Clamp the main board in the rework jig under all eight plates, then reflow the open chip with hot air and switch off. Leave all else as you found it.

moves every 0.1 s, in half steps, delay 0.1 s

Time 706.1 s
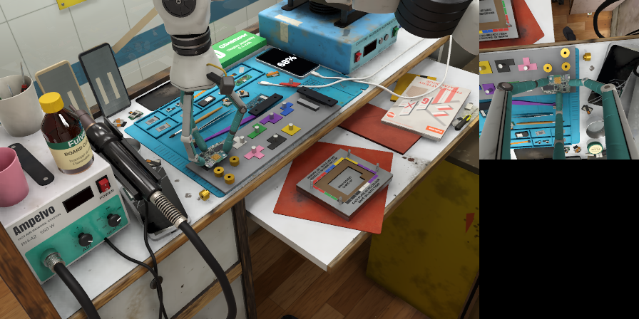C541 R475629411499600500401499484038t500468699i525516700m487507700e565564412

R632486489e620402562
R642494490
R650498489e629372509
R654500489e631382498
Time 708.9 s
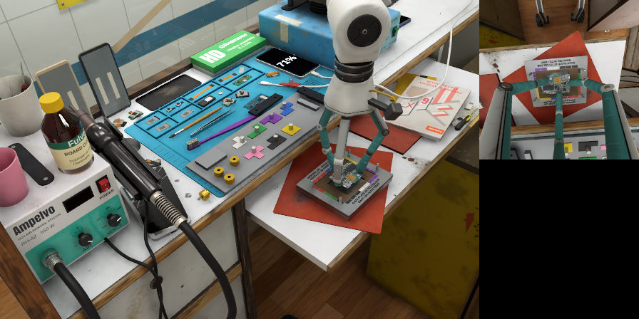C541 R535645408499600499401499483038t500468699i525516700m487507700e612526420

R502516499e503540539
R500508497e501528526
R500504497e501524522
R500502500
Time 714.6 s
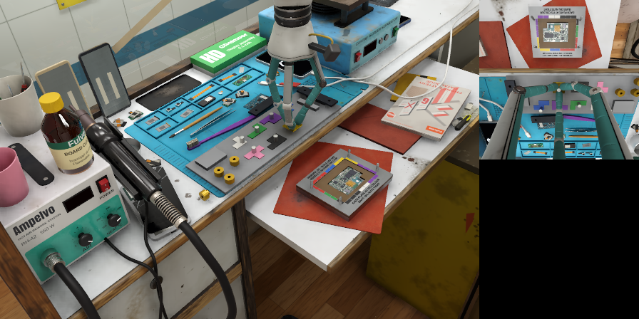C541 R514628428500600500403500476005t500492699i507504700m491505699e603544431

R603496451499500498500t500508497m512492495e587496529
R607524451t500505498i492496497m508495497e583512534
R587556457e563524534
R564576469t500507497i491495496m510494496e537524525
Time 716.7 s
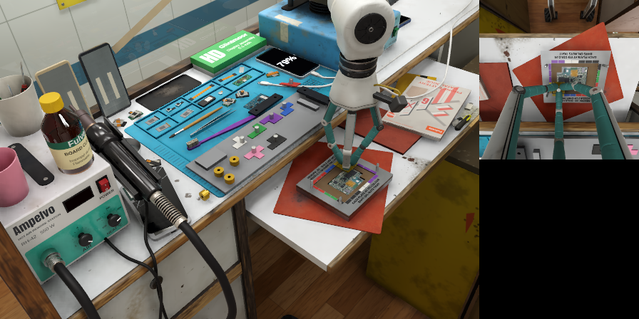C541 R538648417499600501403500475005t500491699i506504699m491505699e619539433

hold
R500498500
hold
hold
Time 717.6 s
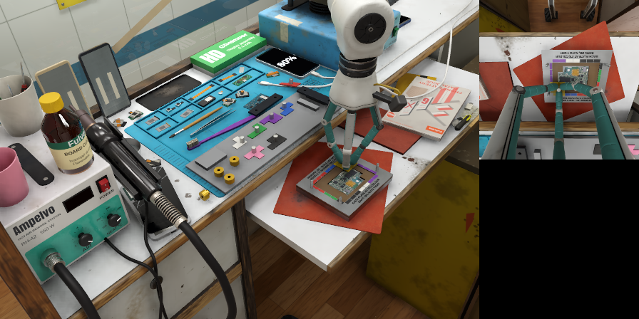C541 R538648418499600501403500476007t500491699i507504699m491505700e619539434

Rt500498500i502501500m498501500
Rt500497500i502502500m498501500
Rt500495500i507504500m496502500
hold
Ri504502500m498501500
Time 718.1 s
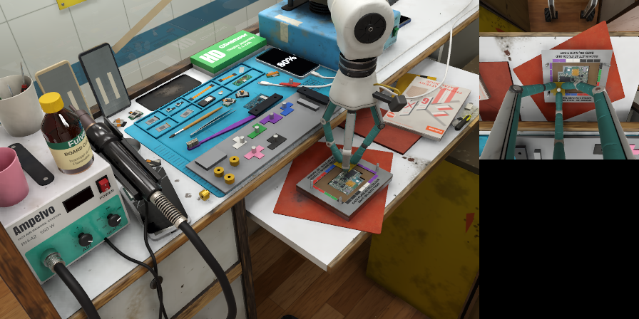C541 R538648418499600501403500476017t500485699i513507699m487507700e619539434

hold
R498484497e503510508
R494458499e508514511
R486428505e515514514
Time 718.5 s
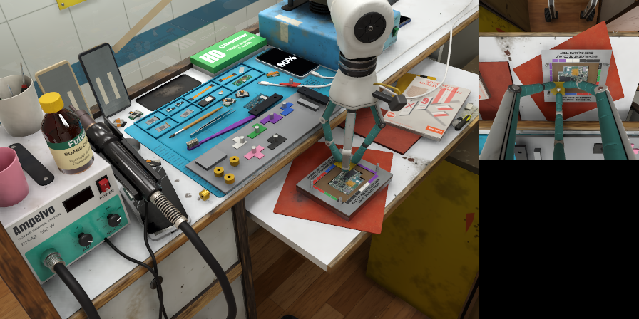C541 R538647418499600501403500476020t500484699i515508699m486508700e620539434

R476400512e511524519
R456396524e485526513
R431410541
R407438556499500498500
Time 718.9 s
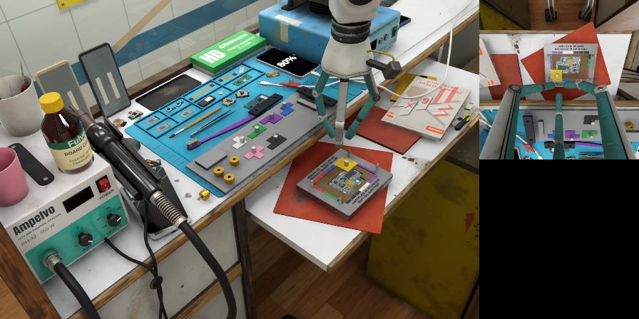C541 R533632421499600501403500476020t500484699i515508699m486508700e621542436

R393464564
R389486564
R393496564
R406504554
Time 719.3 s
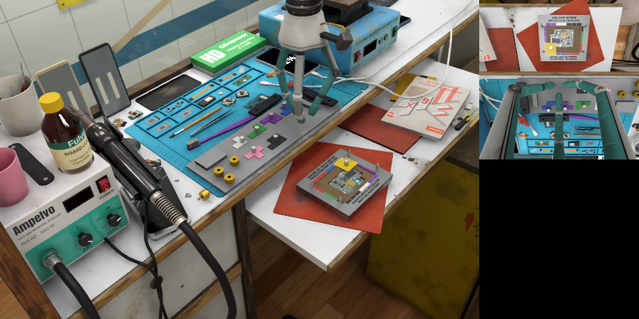C541 R516626431501600500403501476020t500484699i515508699m486508700e608545434

R425512543
R451516528501500502500
R473512514
hold
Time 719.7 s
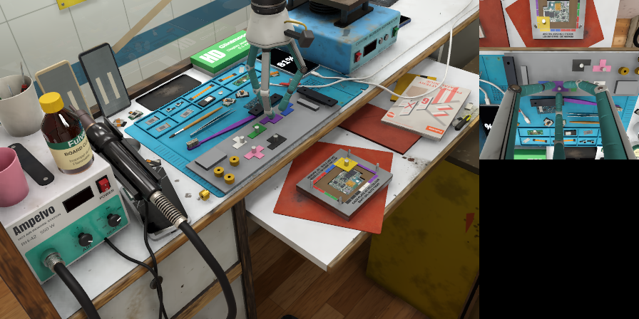C541 R504628439500600500403500476020t500484699i515508699m486508700e595551431

hold
hold
hold
R502508499t500505500i496498500m505498500
R502518499
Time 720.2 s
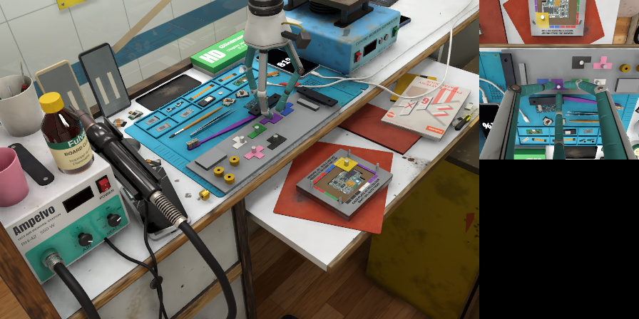C541 R503629439500600500403500475020t500484699i515508699m486508700e593552431

R502522499t500505500i496498500m505497500
R500514497t500505500i496498500m504497500
Rt500505500i496498500m504497500
R504496495t500501500i500499500m505497500
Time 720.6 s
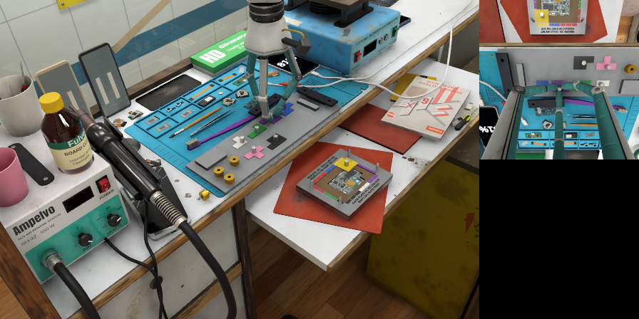C541 R504632439500600500403500475007t500491700i510506700m492505700e594554432

R510478490500502500500t500504498i496497498m506497497
R520458483500508500500t500508497i490494496m510494495
R536452472500524500500t500510496i486493494m511493494
R548462464500540500500m511494495e544460500
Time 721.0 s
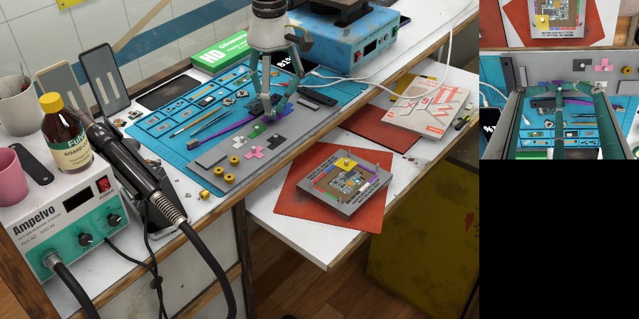C541 R505628438500600500402500478005t500492699i509505699m494504699e595552432

R551482461500544500500e542444487
R547494462500542500500t500508497i488493495e528408450
R543496467499540498500e514386416
R535496480499532498500e506406422
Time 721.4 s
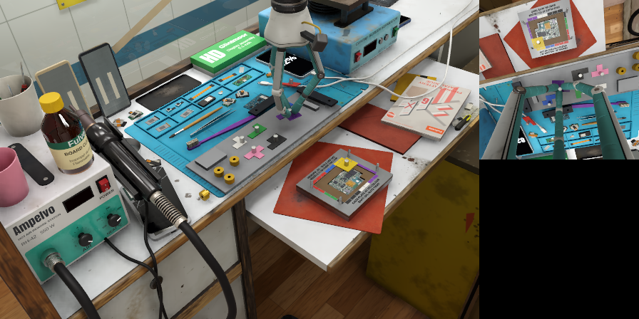C541 R513626432500600500400500501004t500493699i509506699m494504699e602541429

R523494491500522500500
hold
hold
hold
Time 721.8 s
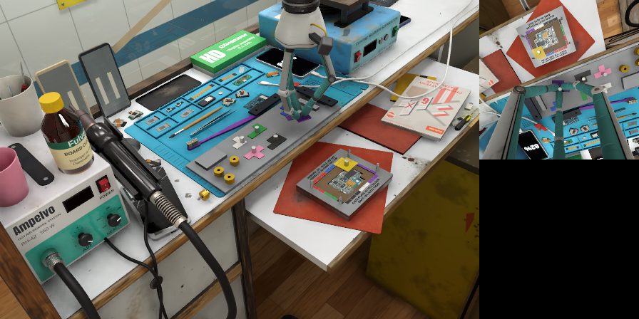C541 R517625430500600500401500514004t500493699i509506699m494504699e604528418

hold
R509498491500466500500e512532538
R517498486500430500500e527560569
R527498479500394500500i488492495m511495495e534590593
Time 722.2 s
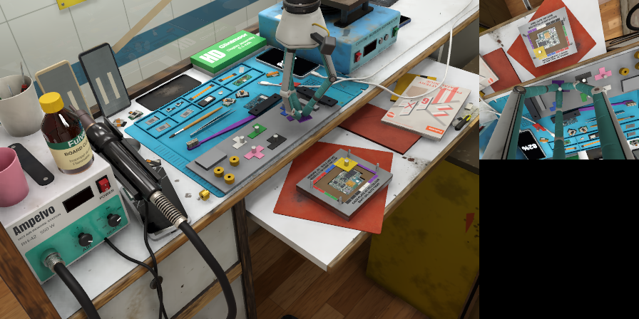C541 R518625429500600500400500505004t500493699i509506699m494504699e605529419

R532496480500374500500e538596591
R534496478500362500500e533580570
R535494477500358500500e528554546
R536496474500356500500
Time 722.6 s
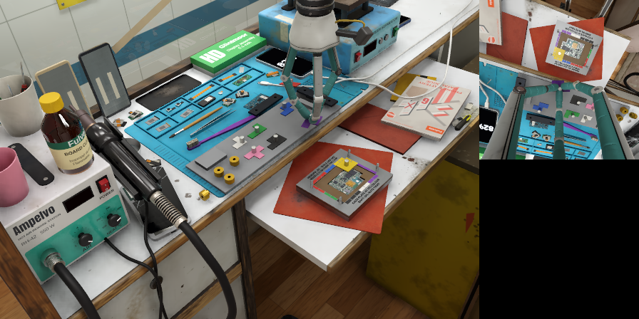C541 R523625426500600500422500438004t500493699i509505699m494504699e612542433

R535496473500356500500
R535498473502354499500
R535500473502354499500e521530522
R535500473502354499500e522528521
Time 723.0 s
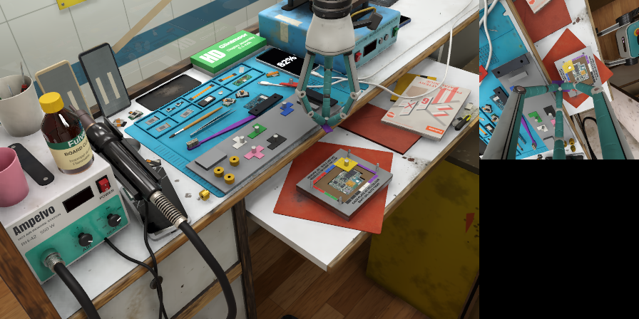C541 R528625423500600500483500401004t500493699i509505699m494504699e616548438

R535500473499354498500e522528521
R535502473499354498500e521530522
R534506476499354498500e518532519
R534510476500354500500
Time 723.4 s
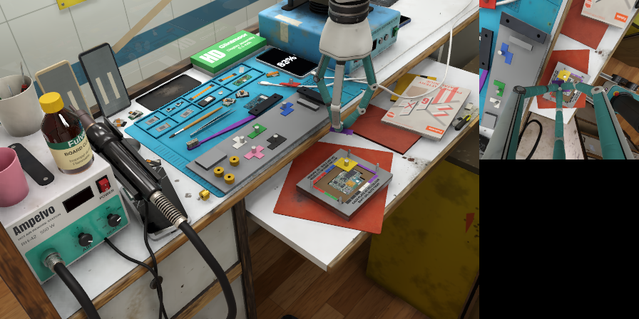C541 R534626418500600500570500429004t500493699i509505699m494504699e620552441

R533514477500354500500
R528520478500354500500
R527524479500354500500e514542520
R525528480500354500500e512538516
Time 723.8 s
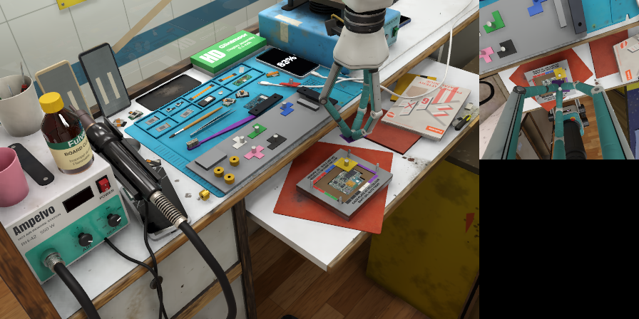C541 R540629415500600500600500504004t500493699i509505699m494504699e623558444

R522530482500354500500e510536515
R518532484500354500500e509542516
R514534488500354500500e506544515
R511538492499356498500e503546515
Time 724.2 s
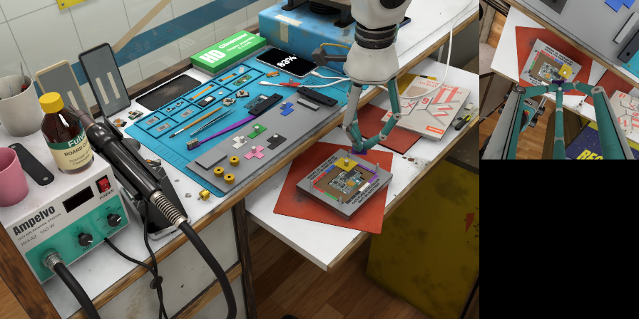C541 R543634412500600500563500577004t500493699i509505699m494504699e625563447

R510538493499364498500e502544513
R507536493500384500500e503538510
R505534494500408500500
R504522495500442500500
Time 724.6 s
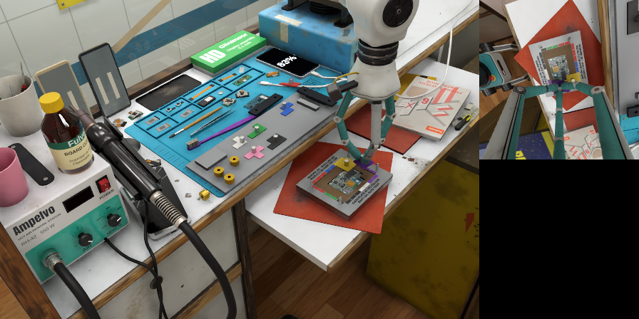C541 R545641412500600500494500600004t500493699i509505699m494504699e625570449

hold
R500502497
hold
hold
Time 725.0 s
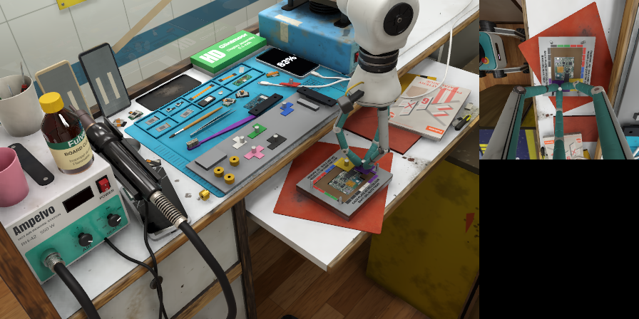C541 R545643411500600500476500597004t500493699i509505699m494504699e625572449

R502510496502500503500
R504520495505500507500
R505524494t501507497i487492494m510495496
R504518495
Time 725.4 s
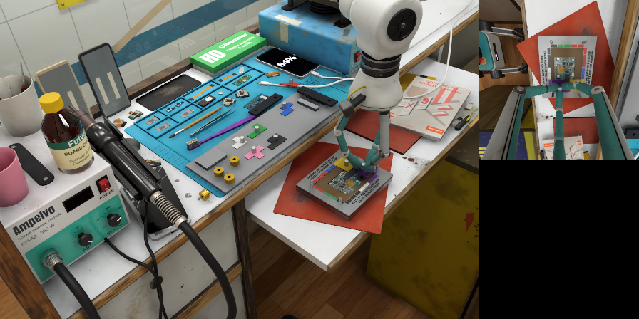C541 R545645411498600501476499597004t500493699i509505699m494504699e626573450

R500510497501500502500
R500506497
hold
R503500498
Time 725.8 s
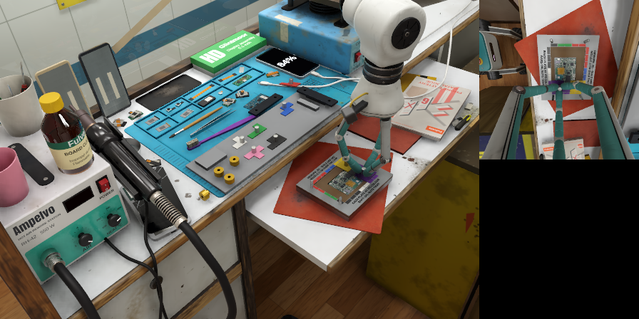C541 R546648411497600502475498597004t500492699i509505699m494504699e627574450

hold
hold
hold
Rt501506498i490494496m507497497
Rt500502500i497498499m503499499
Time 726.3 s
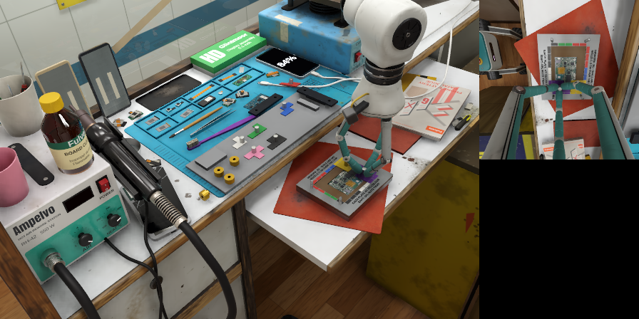C541 R546648411497600502476498597004t500492699i509505699m494504699e627574450

Rt500499500i501500500m499500500
Rt500499500i501500500m499500500
Rt500498500i501501500m498501500
Rt500498500i502501500m498501500
Rt500495500i504502500m495503500
Rt500495500i503502500m495503500
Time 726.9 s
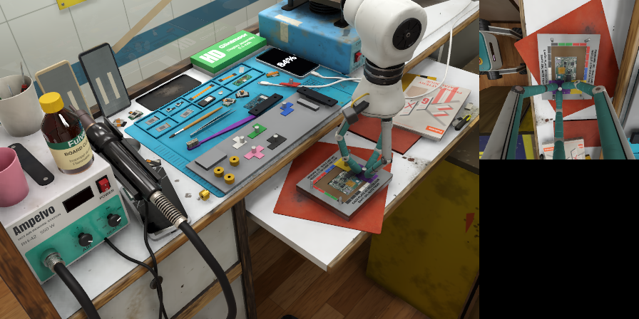C541 R546648411497600502476498597010t500490699i512507699m491505699e627574450

Ri501501500
Rt500498500
R499494498
R498470501
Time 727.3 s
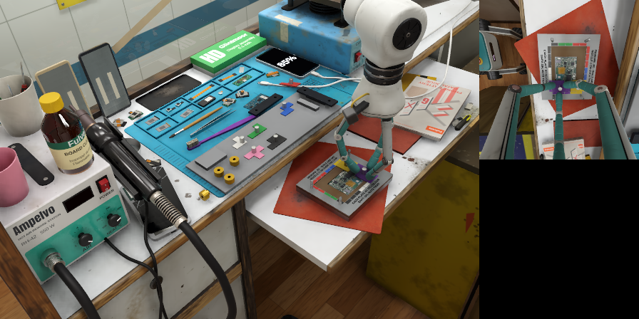C541 R546648411497600502476498597019t500484699i514508699m487508699e627574450

R496440508
R491406521496502501500e507468493
R483390539490506500500e510468493
R467402568484508499500e504478495
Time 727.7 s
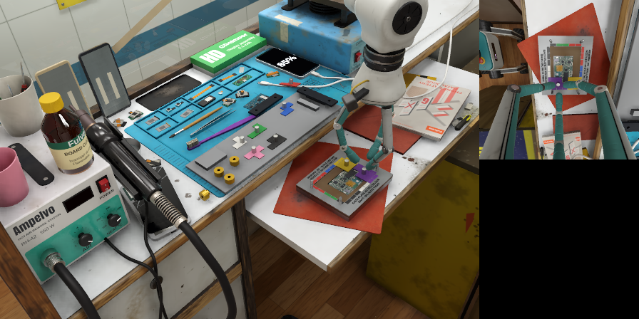C541 R545640413497600501476498597019t500484699i514508699m486508699e627571450

R455426596484508499500
R444458618484508499500
R440480629484508499500
R439492634486510500500
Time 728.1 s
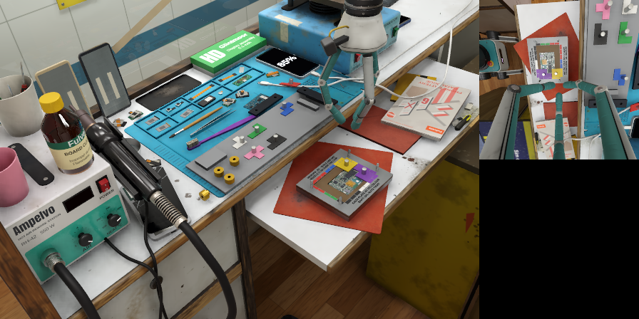C541 R539627426498600492480507598019t500484699i514508699m486508699e627569449

R439498634486510500500
R439498634487510502500
R439498632487508502500
R445500623488508501500e395510469
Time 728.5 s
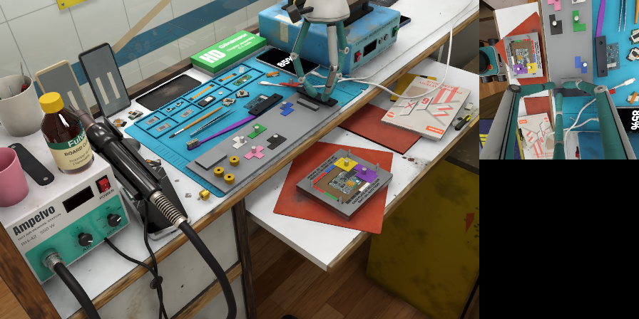C541 R529626448497598482485517597019t500484699i514508699m486508699e617572448

R448502610488506501500e380506455
R457504592491506501500e377508448
R465508574
R478508548500504503500
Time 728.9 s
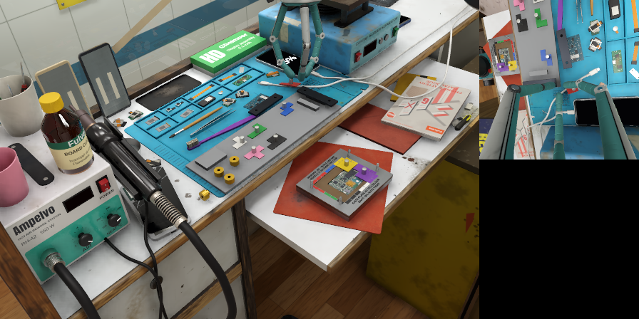C541 R520627468496596474489526596019t500484699i514508699m486508699e599573442

R491504521501502502500
hold
hold
hold
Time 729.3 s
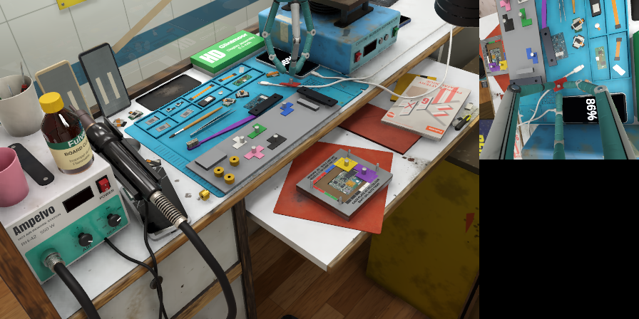C541 R517628474495596473490527596019t500484699i514508699m486508699e589575437

hold
hold
hold
R504498492
R506498491
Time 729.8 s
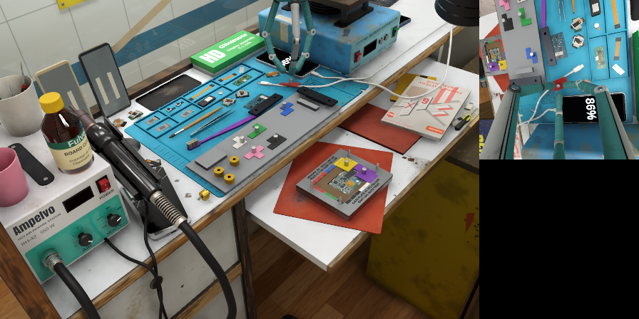C541 R517628474495596473490526596019t500484699i514508699m486508699e589575437

hold
hold
hold
R503500493t500499500
R502516489498500501500t500504500i496497500m504498500
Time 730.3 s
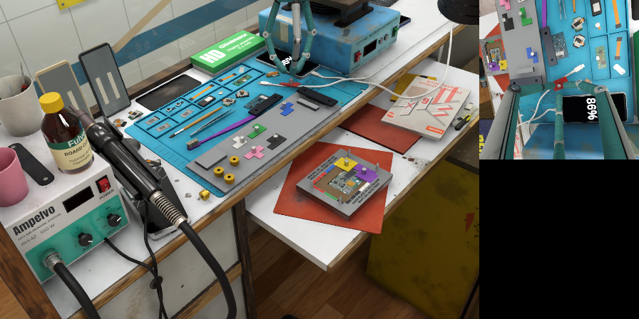C541 R517628474495596473490526596019t500484699i514508699m486508699e590575438

R502532486497500500500t500504500
R502534486i496498500m504498500
R502522489t500504500i496498500m504498500
Ri496498500m504498500
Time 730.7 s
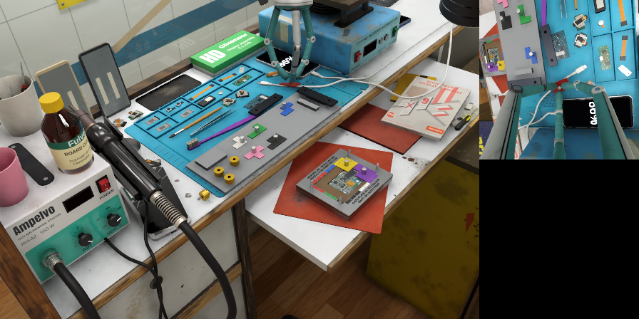C541 R517632473495596472490527596011t500487699i510506699m490506699e592577439

R501496492t500504500i496497500m504498500
R504474485500504500500t500501500i497498499m503498499
R506452471501510502500t500505498i491495496m508495496
R510448451504524499500t500509496i487493494m512493494
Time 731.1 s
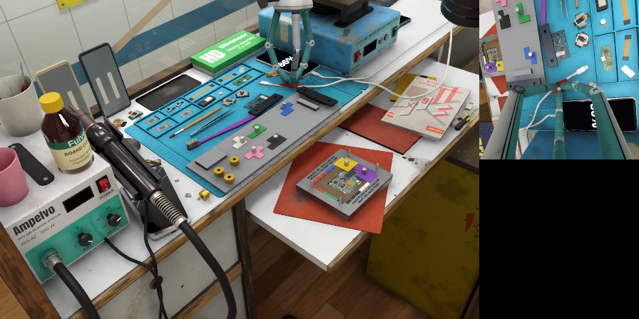C541 R517632472495596472491528596007t500490700i508505700m492505700e592577439

R514460434506540498500
R517480410508556497500t500508497
R520490390509570496500i489493495
R521492374511580495500
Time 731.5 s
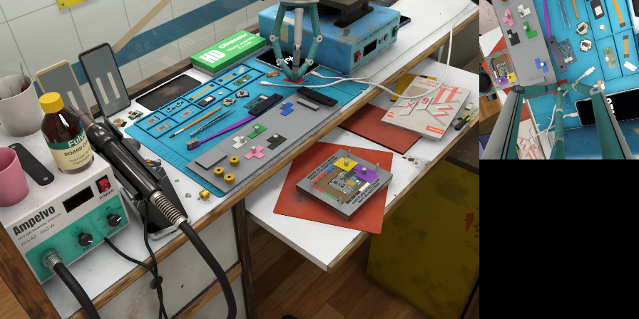C541 R518626463491597477510524597004t500491699i507504699m493504699e606572444

R521494367510586493500e567466508
R520496366509588491500
R520498366506588488500
R520498366504588488500
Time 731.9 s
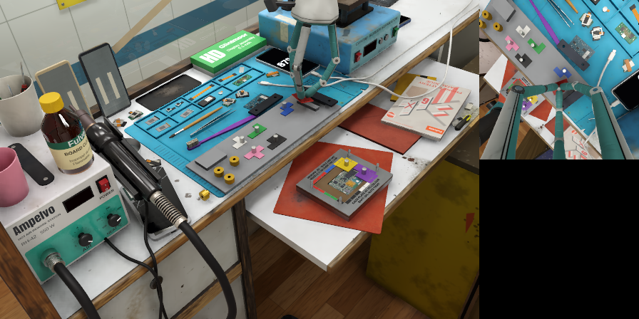C541 R521625443486598489553517583004t500491699i507504699m493504699e619566447

R518500367504588488500
R517510372502590486500
R516524378502590486500e459460473
R513550400500586486500
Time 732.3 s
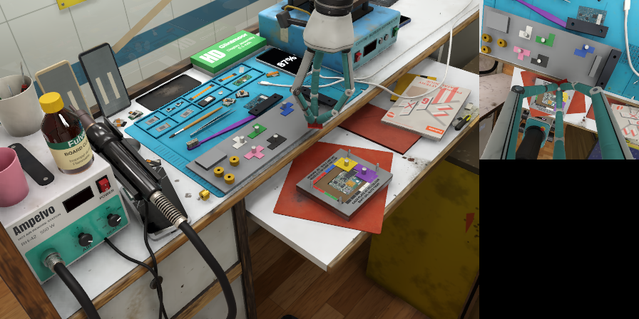C541 R524626422490599498588510547004t500491699i507504699m493504699e618558444

R508570425498582487500
R507580451496570488500
R504580468496558491500
R502556479498538494500
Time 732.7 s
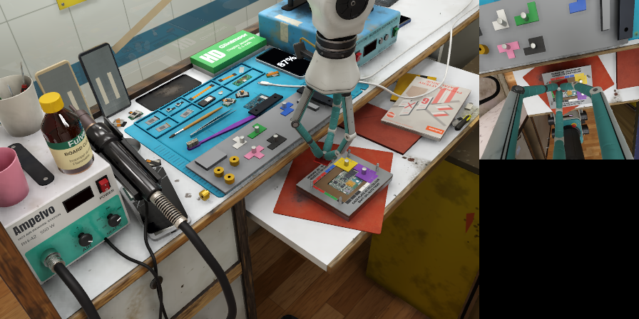C541 R526636409498600501600502501004t500491699i507504699m493504699e611555440

R501528487
R501508494500508500500
hold
hold
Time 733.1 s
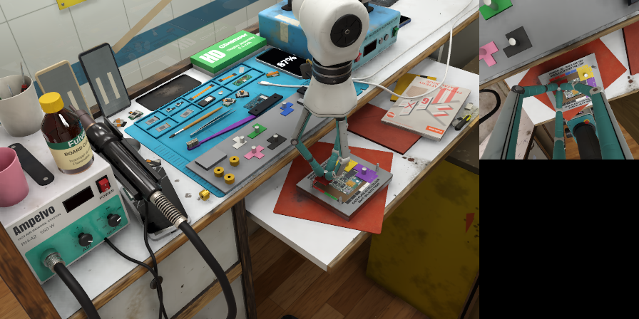C541 R527643406500600500599500485004t500491699i507504699m493504699e608557440

R500498497
R500502497
R502510496504496499500
R502518496506494501500
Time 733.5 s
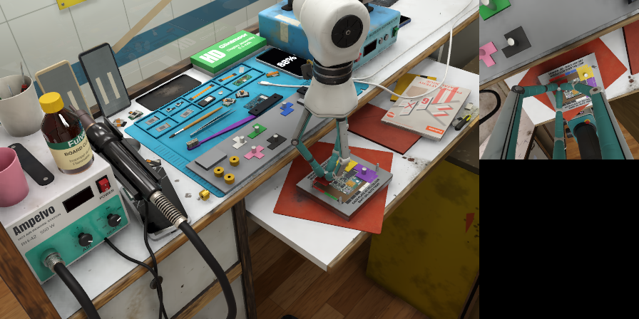C541 R527643406500600500599500484004t500491699i507504699m493504699e608558441

R500518497506494501500
R500514497
R500510497
R498506497
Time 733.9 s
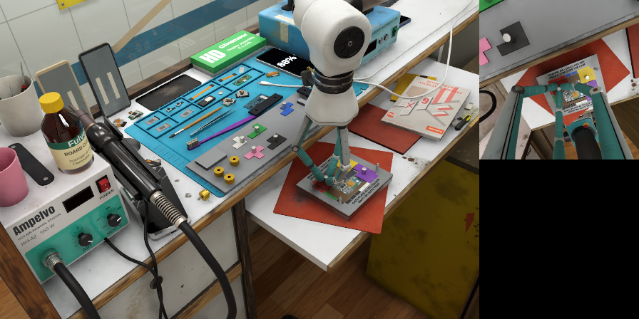C541 R527647406500600502599501487004t500491699i507504699m493504699e607558441

hold
R496498498m510493496e496498498
R496498498
hold
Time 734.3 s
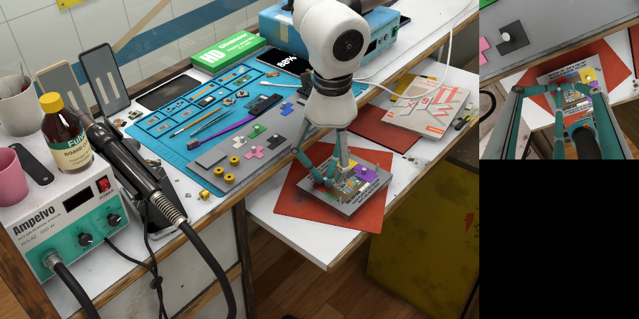C541 R527648406500600502599501487004t500491699i507504699m493504699e607559440

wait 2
Rt500504499i493495497m506496498
Rt500501500i499499500m501499500
Rt500499500i501500500m499500500
Rt500499500i501501500m499501500
Rt500498500i501501500m498501500
Rt500497500i502501500m498501500
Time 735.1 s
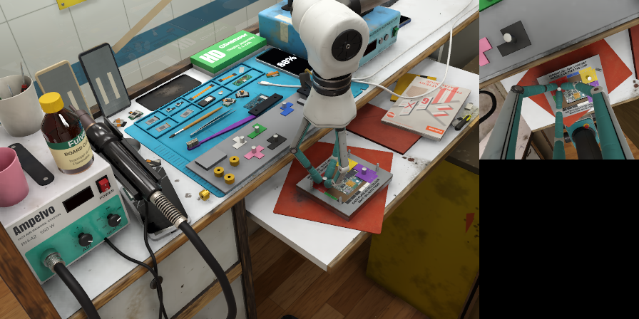C541 R526648406500600502599501487008t500489699i509505700m491505700e606558440

Rt500496500i505503500m495503500
hold
Rt500498501
hold
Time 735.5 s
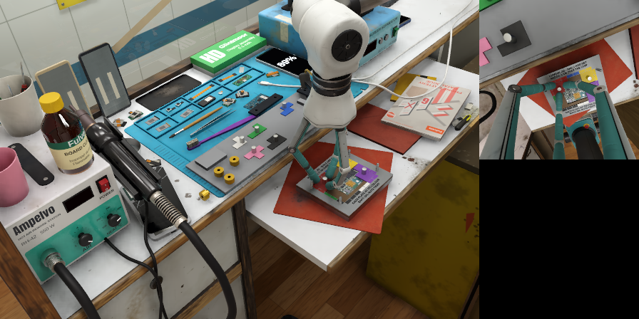C541 R526648406500600502599501487019t500485699i514508700m486508700e606558440

R500488500t500499500
R500462503
R496430512
R491400526500502500500
R482392547500504500500
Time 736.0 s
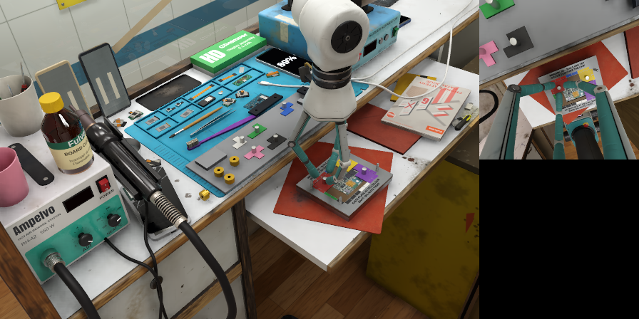C541 R526643407500600502599501487020t500484699i514508700m486508700e607556440

R470408578497504500500
R458436603497504500500e492498496
R453466624497506500500e480514499
R451486628
